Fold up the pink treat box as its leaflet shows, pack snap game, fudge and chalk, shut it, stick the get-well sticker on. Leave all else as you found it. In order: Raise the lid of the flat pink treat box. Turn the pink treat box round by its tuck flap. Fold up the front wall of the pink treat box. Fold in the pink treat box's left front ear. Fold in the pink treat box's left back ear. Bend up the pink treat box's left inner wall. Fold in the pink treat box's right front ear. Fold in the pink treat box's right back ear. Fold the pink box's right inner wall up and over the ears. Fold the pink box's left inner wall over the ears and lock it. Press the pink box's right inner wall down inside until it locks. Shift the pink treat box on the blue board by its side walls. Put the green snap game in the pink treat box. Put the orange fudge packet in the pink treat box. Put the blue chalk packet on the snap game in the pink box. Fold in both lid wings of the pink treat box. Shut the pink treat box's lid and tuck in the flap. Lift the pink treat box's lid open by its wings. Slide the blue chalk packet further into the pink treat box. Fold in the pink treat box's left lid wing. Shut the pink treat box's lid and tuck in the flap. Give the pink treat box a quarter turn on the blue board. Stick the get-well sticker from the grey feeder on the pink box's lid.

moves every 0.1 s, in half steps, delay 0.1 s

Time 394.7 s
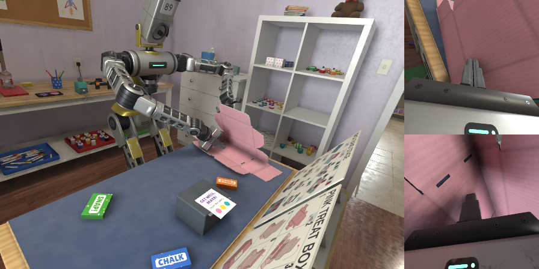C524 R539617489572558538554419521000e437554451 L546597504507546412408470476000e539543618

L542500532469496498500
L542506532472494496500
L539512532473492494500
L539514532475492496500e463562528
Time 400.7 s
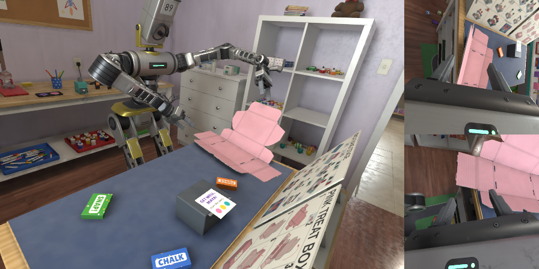C524 R493601511573560532565452441070e420532440 L585556516508572431432453443070e538512612

R502452568534480483500e492526497 Le499498499
R493450568532476485500e490526498 Le499498499
R485450567529472487500e486530496
R477454564528470489500e487530498
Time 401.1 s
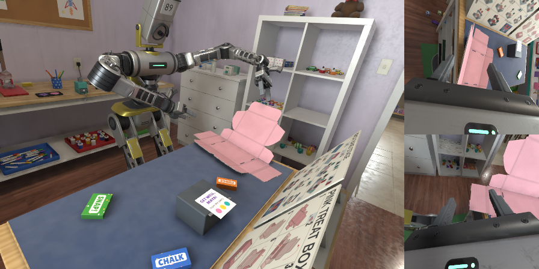C524 R493592524573544553568458440070e419536440 L585557516508572432433453443070e538511612

R468462561525468491500e487532498
R460470554519468494500e486534499
R456478547513468496500e483536499
R454490538506468500500
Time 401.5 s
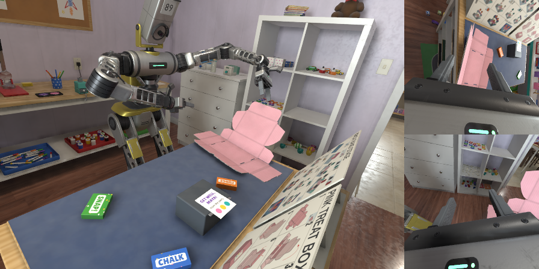C524 R487584537560528575579463450070e416543440 L585556516508572431432453443070e538511612

R456506529497472503500e483536502
R459518518491476505500e481536503
R466530504484482506500e480534505
R475540493480488507500e480528502
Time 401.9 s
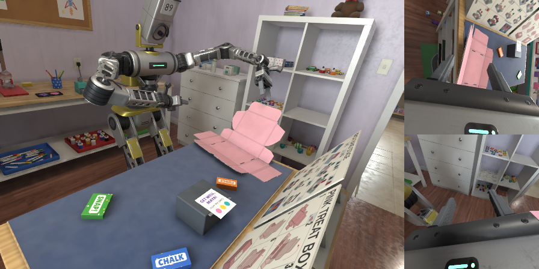C524 R477584544543530585588465468070e412550440 L585556516508572431432453443070e538511612

R484548482474494510500e483528505
R496552469471502510500e481528506
R507554459468510510500e483526505
R514552450467516508500e483522505
